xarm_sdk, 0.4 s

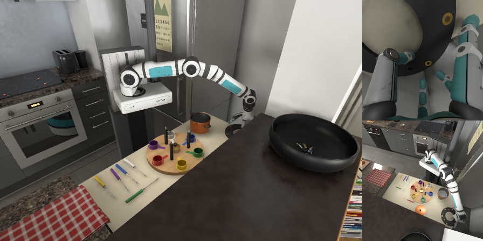R 397 669 26, -12 20 -97, -46 86 23, 65, tips 0 -40 147, 107 -34 135, 24 32 146, -23 33 147, -111 -36 131. Base. Camera 1180 -268 809, -73 40 -55, 47 88 0
arm.set_servo_cartesian([397.2, 668.5, 26.0, 166.4, -0.3, -151.9])
arm.set_gripper_position(348)
arm.move_thumb(0.0, -40.5, 146.7)
arm.move_index(106.7, -34.5, 134.7)
arm.move_middle(23.8, 32.4, 146.4)
arm.move_ring(-23.4, 32.8, 146.6)
arm.move_little(-110.6, -35.7, 131.3)
base.move(0.0, 0.0, 0.0)

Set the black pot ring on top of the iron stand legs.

arm.set_servo_cartesian([383.9, 692.5, 25.1, 166.0, -0.3, -151.9])
arm.set_gripper_position(338)
arm.move_thumb(0.0, -37.3, 146.2)
arm.move_index(110.9, -35.8, 130.5)
arm.move_middle(23.2, 31.8, 146.4)
arm.move_ring(-23.4, 32.9, 146.6)
arm.move_little(-113.9, -36.8, 127.9)
